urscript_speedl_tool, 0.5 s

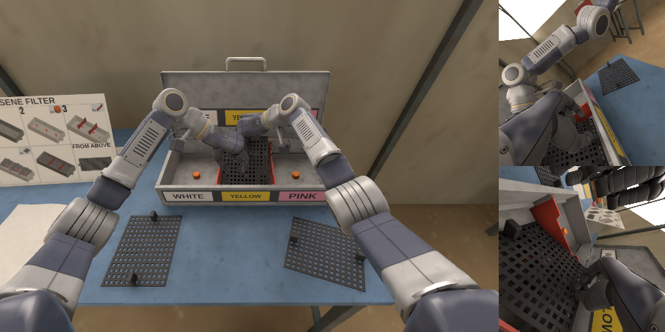R -10 493 626, -11 83 55, -99 -6 -10, 0, tips 15 40 123, 22 49 123, 6 60 126, -10 43 56, -22 42 51. L -39 453 440, 16 99 -1, -99 16 2, 18, tips 15 -23 124, 15 -70 125, 6 -43 74, -10 -40 66, -22 -39 60. Base. Head 0 45. Camera 616, 0 71 70, 100 0 0

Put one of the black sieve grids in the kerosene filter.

speedl(in_tool([0.000, -0.001, 0.000, 0.00, 0.00, 0.00]), a=5) # right
rq_move(255) # right
set_thumb([-0.002, -0.002, 0.000]) # right
set_index([0.000, 0.002, 0.000]) # right
set_middle([0.000, 0.000, 0.000]) # right
set_ring([0.000, 0.000, 0.000]) # right
set_little([0.000, 0.000, 0.000]) # right
speedl(in_tool([-0.054, -0.013, 0.131, 0.00, 0.00, 0.02]), a=5) # left
rq_move(205) # left
set_thumb([0.000, 0.000, 0.000]) # left
set_index([0.000, 0.000, 0.000]) # left
set_middle([0.000, 0.000, 0.000]) # left
set_ring([0.000, 0.000, 0.000]) # left
set_little([0.000, 0.000, 0.000]) # left
set_base([0.000, 0.000, 0.000])
set_head([0.00, 0.00])
